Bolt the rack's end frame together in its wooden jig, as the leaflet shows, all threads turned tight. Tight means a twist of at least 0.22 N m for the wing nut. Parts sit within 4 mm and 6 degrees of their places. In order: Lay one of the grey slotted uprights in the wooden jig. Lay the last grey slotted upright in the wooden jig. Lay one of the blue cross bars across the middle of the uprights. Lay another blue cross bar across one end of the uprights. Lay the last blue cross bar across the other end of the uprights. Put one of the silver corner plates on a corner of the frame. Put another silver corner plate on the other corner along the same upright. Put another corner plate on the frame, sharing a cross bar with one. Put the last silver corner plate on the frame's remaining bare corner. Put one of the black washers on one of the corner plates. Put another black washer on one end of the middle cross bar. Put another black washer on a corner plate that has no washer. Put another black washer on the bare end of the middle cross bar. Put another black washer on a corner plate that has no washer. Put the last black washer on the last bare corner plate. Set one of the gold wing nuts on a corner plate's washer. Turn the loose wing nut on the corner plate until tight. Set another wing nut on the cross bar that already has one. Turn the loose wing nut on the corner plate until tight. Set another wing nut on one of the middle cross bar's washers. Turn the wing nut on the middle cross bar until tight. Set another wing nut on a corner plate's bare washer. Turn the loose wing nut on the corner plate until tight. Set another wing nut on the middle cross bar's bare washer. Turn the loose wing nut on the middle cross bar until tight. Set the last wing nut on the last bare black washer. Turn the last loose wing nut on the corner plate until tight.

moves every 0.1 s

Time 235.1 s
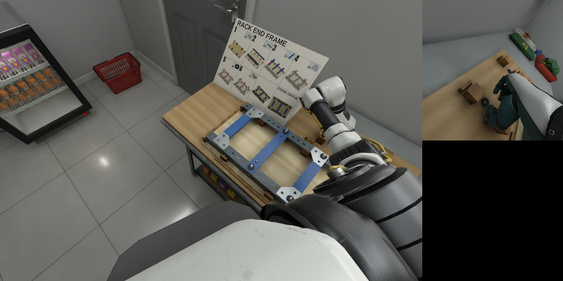C558 R625665364500600500586500450016t517525606i517569608m507544574r491540566l479539559e585603298 E474557

R500500500
R499505500
R499510500
R499514499
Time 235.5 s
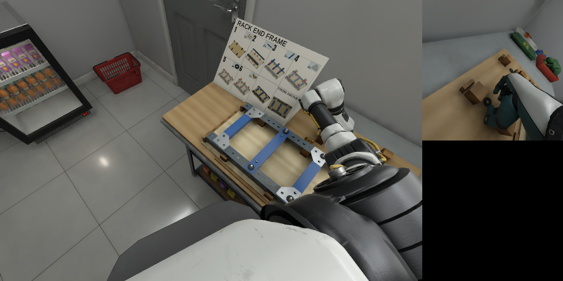C558 R626668364500600499587500450016t517525606i517569608m507544574r491540566l479539559e583604299 E474557

R499514499501500500500
R499512498
R498509498
R498504499
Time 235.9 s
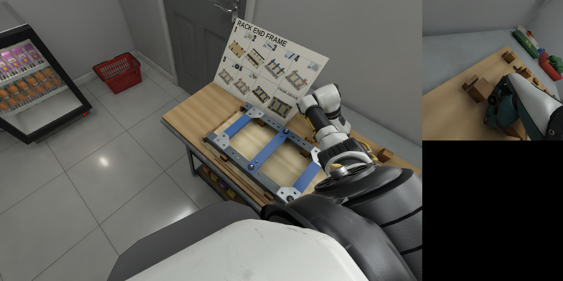C558 R626673364500600500586500450016t517525606i517569608m507544574r491540566l479539559e579606300 E474557

hold
hold
Rt501505500i501495500
hold
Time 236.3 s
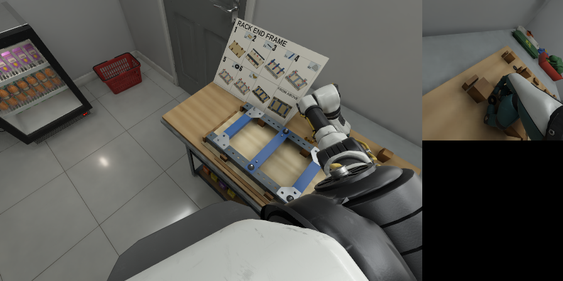C558 R626673364500600500586500450013t517527606i518566607m507544574r491540566l479539559e579606301 E474557

hold
Ri500496501
Ri500496501
Rt500498500i499500500
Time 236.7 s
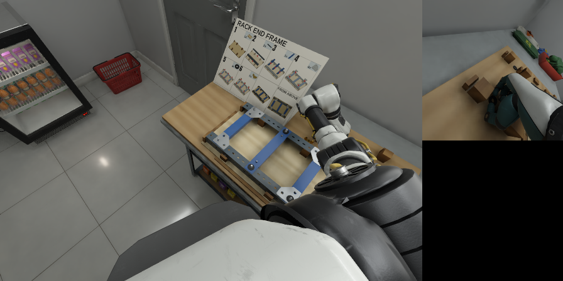C558 R626673364500600500586500450009t518529606i518563608m507544574r491540566l479539559e579606301 E474557

R498499499t500501499i500499499m500500498r499500499l500500499
Ri500498499m500500497r500500497l500500497
Rt500504499i500496499m500500497r500500497
Rm500500497r500500497l501500497
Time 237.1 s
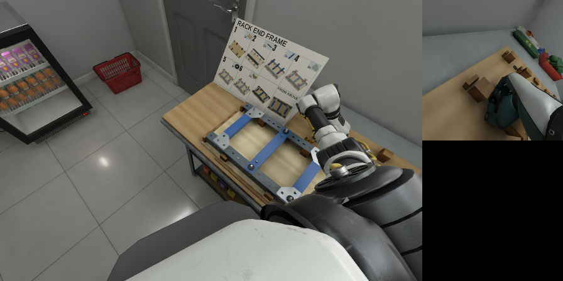C558 R626673364500600500586500450009t518530606i518563607m507544571r490540563l479539557e579606301 E474557

R499498498m500500497r500500497l501501498
Rm500500497r500500497l501501498
Ri501496499m500500497r500500497l500500498
Rm500500497r500501498l500500498
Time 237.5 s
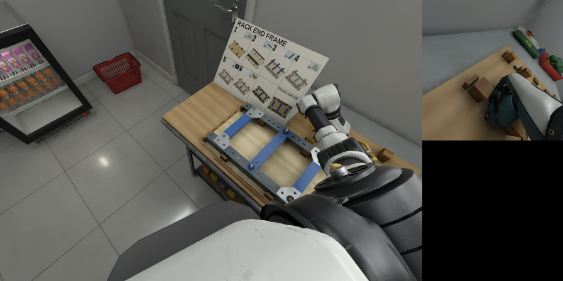C558 R626673364500600500587500450009t518530606i518563607m507544567r490540559l479540554e579606300 E474557

R499496499t500505498i501494498m500500497
R499493499t500506497i501493497m500500497r499501498l500501498
R499489499t501507497i501492497m500501498
R499487498m500501498r500501498
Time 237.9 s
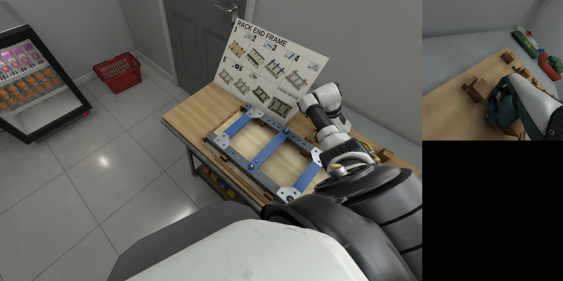C558 R625671364500600500586500450009t518530607i518563608m507545564r490541557l479541552e580605300 E474557

R499483499l500501499
R499477498
R496466499500499500500r499501499
R491457497500497500500
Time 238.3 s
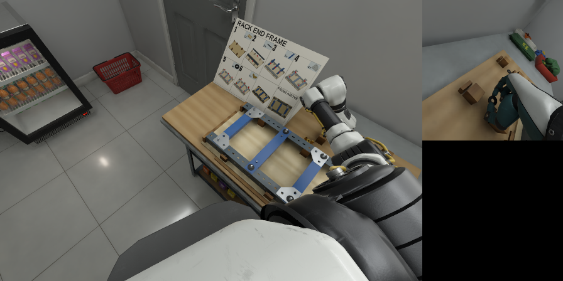C558 R625661364500600501587500450009t518530607i518562608m507545563r490542556l478542551e586603297 E474557

R478457496500491500500
R461469493499483500500
R448483491499476501500
R444493492499473501500
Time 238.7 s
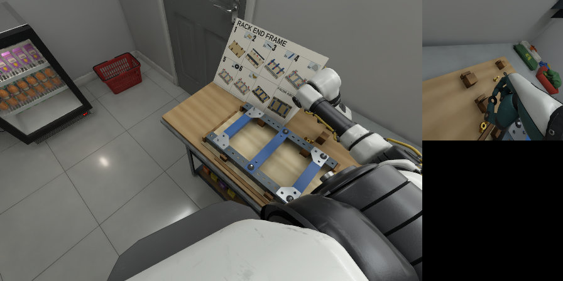C558 R610651362500600500596500473009t518530607i518562608m507545563r490542556l478542551e597597289 E474557

R446497495500471501500
R451499499500471501500
R456499502500471500500
R459499503500471500500
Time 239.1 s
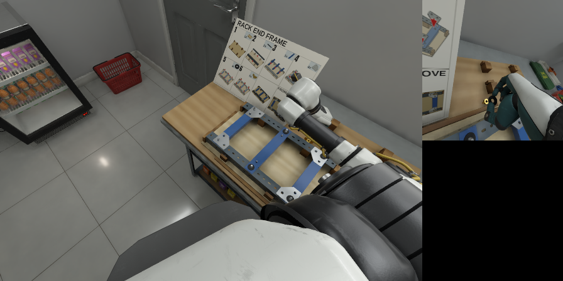C558 R592651361500600500599500512009t518530607i518562608m507545563r490542556l478542551e595603282 E474557

R462499505500472500500
R465499506500472500500
R468499508500471500500
R470499509500471500500
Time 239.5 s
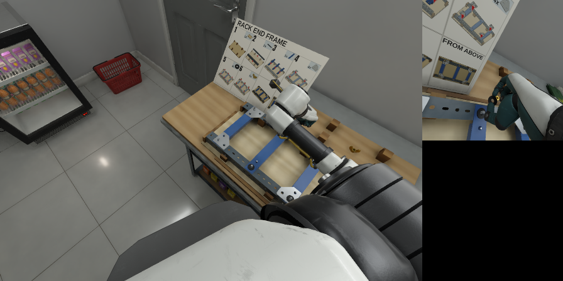C558 R579651364501600500587500549009t518530607i518562608m507545563r490542556l478542551e590610278 E474557

R472499510500471500500
R473499510500472501500
R474499511500472501500
R475499513500471501500
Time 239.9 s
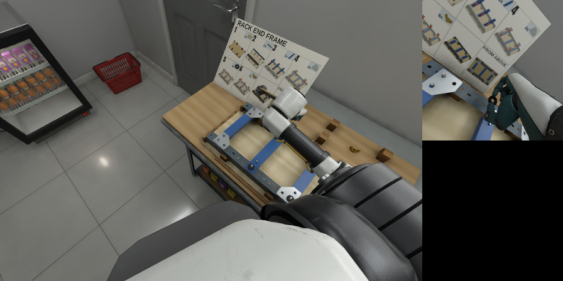C558 R570651368500600499566500575009t518530607i518562608m507545563r490542556l478542551e589612276 E474557

R477499514501471500500
R478498515501471500500
R479499515501472500500
R480498516500472501500
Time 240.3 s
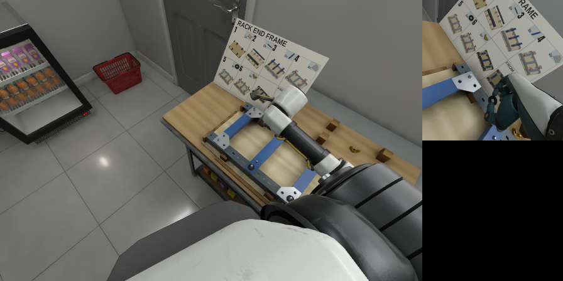C558 R560651374501600500528500596009t518530607i518562608m507545563r490542556l478542551e589611278 E474557

R480498516500472501500
R481498517500471500500
R481499517501471500500
R481498518501471500500
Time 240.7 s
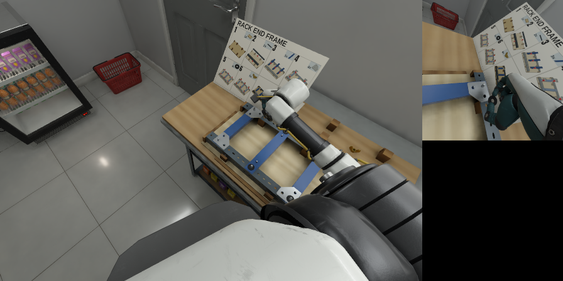C558 R553651381500600500489500599009t518530607i518562608m507545563r490542556l478542551e588610282 E474557

R482498519500472501500
R483499519500473501500t499507496r500501500
R485499516501476500500
R488499511501483500500
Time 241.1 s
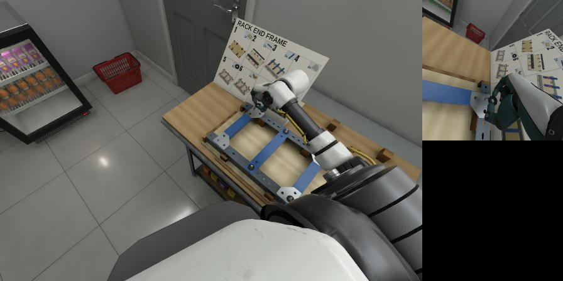C558 R548651387500600500458500591009t518530607i518563608m507545563r490543556l478542551e583610290 E474557

R493502505500490500500
R497508501
R499511499
R500507499
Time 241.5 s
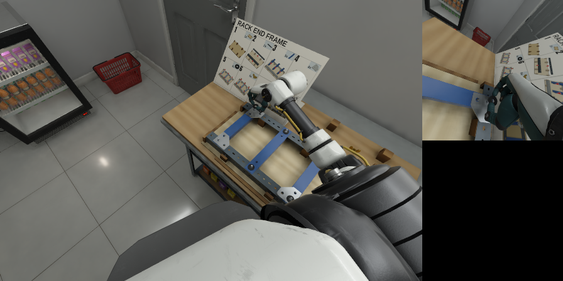C558 R546654389500600500450500587009t517530607i518563608m507545563r490543556l478542551e580611291 E474557

hold
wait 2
R498500498
R497502498
R497503498
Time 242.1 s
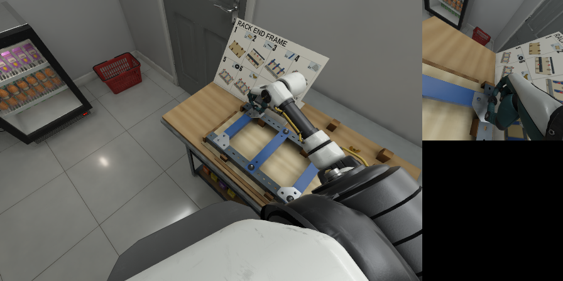C558 R546655389500600500451500587009t517530607i518563608m507545563r490543556l478542551e580612291 E474557

R498502500
hold
R499500500
R500500500
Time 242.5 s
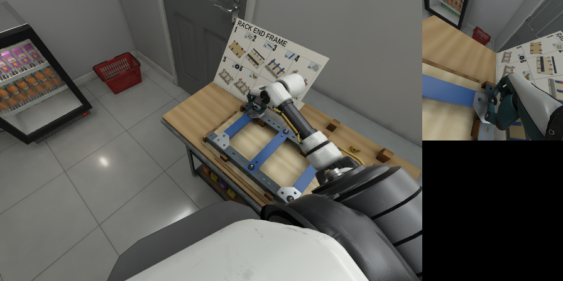C558 R545656389500600500451500587009t517530607i518563608m507545563r490543556l478542551e579612291 E474557

R499501499
R499500499
hold
hold
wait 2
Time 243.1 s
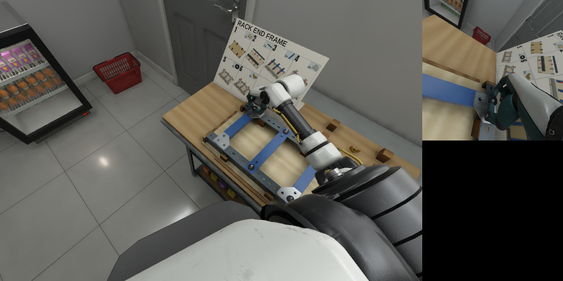C558 R545657389500600500451500587009t517530607i518563608m507545563r490543556l478542551e579613291 E474557

R499500499
R499502499
R499503499
R500503500
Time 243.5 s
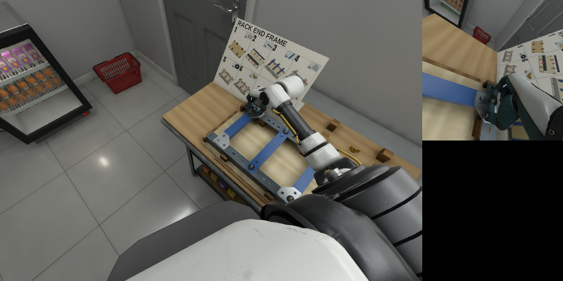C558 R545658389500600500451500587009t517530607i518563608m507545563r490543556l478542551e578613291 E474557

hold
R499499499
R499498499
hold
hold
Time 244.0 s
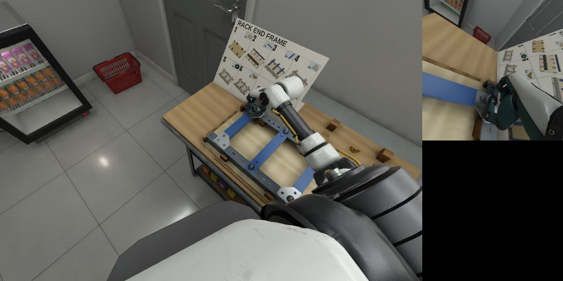C558 R546659389500600500451500587009t517530607i518563608m507545563r490543556l478542551e578613291 E474557

Rt500503498i501496498
Rt501500500i500499500
Rt500498500i500502500
Rt499495501i499505500
Rt499495500i499506500m500500501r500499501l500500501
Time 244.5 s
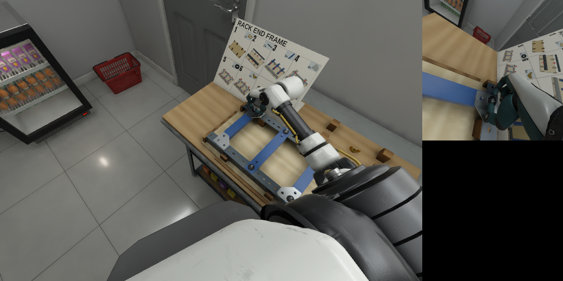C558 R545659389500600500451500587012t517528607i518565608m507545563r490543556l478542551e578613291 E474557

Rm500499505r500498503l501498503
Rt500499499m500499506r500497504l501497504
Rm500500506r500499506l501497504
Rm500500506r500500504l500499504
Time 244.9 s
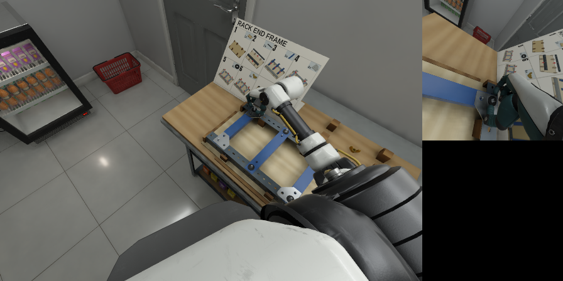C558 R545659389500600500451500587017t517525606i517569608m507544569r490540561l479539555e578613291 E474557

Ri500500499m500499505r500500502
Rr500500502l500501503
Rr500500502l501500502
Rr500500502
R499497499r500500502
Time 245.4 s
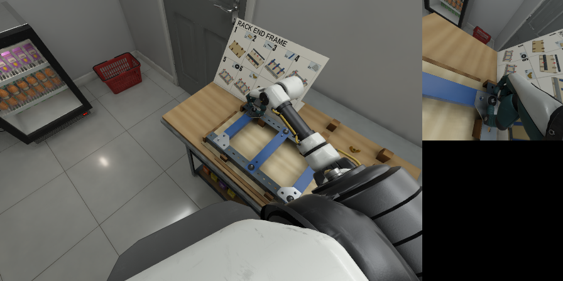C558 R545659389500600500451500587016t517525606i517569607m507543574r490540565l479539559e578613291 E474557

R499488499
R499479499
R500473499
R499474499
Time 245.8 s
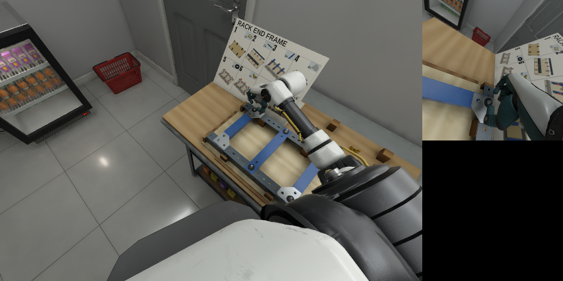C558 R545653389500600500451500587016t517525606i517569607m507543574r490540566l479539559e581611291 E474557

R499482499
R499491499
hold
hold
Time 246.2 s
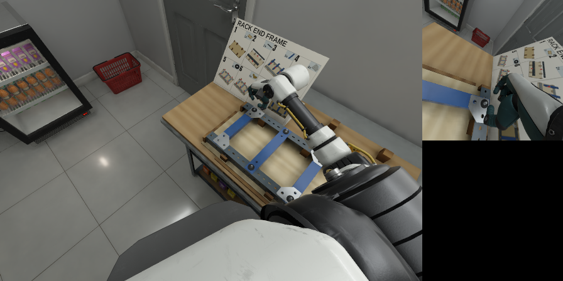C558 R545648389500600500451500587016t517525606i517569607m507543574r490540566l479539559e583609292 E474557

hold
Rt500500501i500501502
Rt501495509i498508511
Rt501482517i498522517
Rt501471515i499529513
Rt498470507i500523505
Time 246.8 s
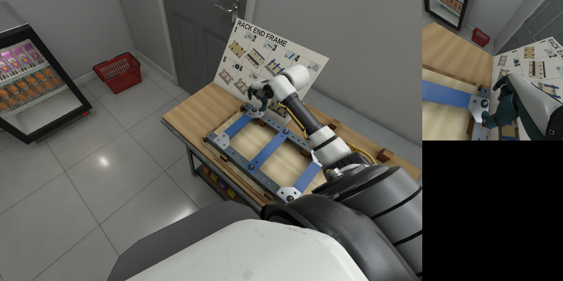C558 R545648389500600500451500587046t518507623i515592625m507543574r490540566l479539559e583609292 E474557

Rt498482500i501513499
Rt497492499i500506499
hold
hold
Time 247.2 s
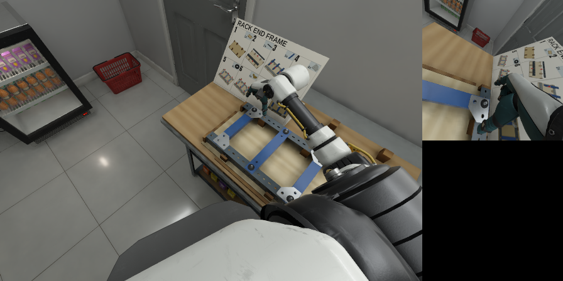C558 R545648389500600500451500587070t515489623i515605624m507543574r490540566l479539559e583609292 E474557

Rt500499500
hold
hold
R502499491500495500500t500509501i500496501
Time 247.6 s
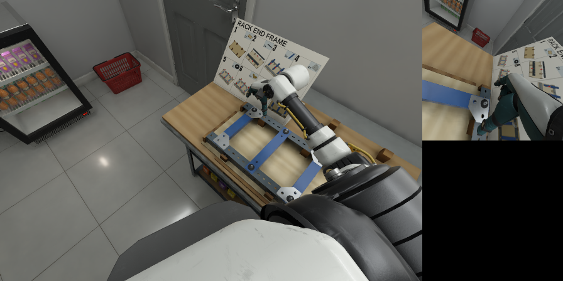C558 R545648389500600500451500587071t515488623i515604624m507543574r490540566l479539559e583609292 E474557

R505500482500491500500t500512501i500488501
R507499476500489500500t500514501i500488501
R506499477500490500500t500513500i500492499
R503498485500493500500t500513500i500492499
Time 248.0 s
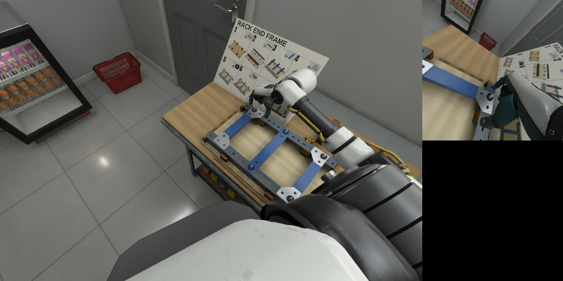C558 R548649381500600500440500580048t515504624i515590626m507543574r490540566l479539559e593602288 E474557

Rt500512500i500490500
Rt500512500i500488500
Rt500510500i500488500
Rt500509500i500488500
